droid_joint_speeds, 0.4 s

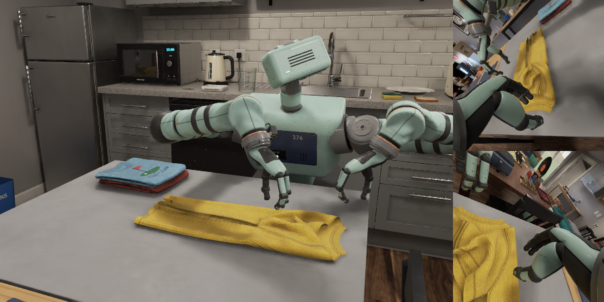R joints 114 40 -60 89 104 -84 49, 603 61 902, 0 0 -100, 63 77 0, 35, tips 13 15 104, 18 63 105, 3 63 105. L joints 67 94 -22 124 134 -79 15, 480 223 885, -3 0 -100, -50 86 2, 35, tips 12 -16 105, 18 -63 105, 3 -63 105. Torso joints 69. Base. Camera 1368 236 1242, -90 -33 -28, -35 94 0

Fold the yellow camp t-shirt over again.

[0.03, -0.45, 0.08, -0.62, 0.09, 0.05, -0.67, 0.56, 0.000, 0.000, 0.000, 0.000, 0.000, 0.000, 0.000, 0.000, 0.000, 0.03, -0.20, -0.05, -0.02, 0.02, -0.09, -0.20, 0.57, 0.000, 0.000, 0.000, 0.000, 0.000, 0.000, 0.000, 0.000, 0.000, 0.000, 0.000, 0.000, 0.000]
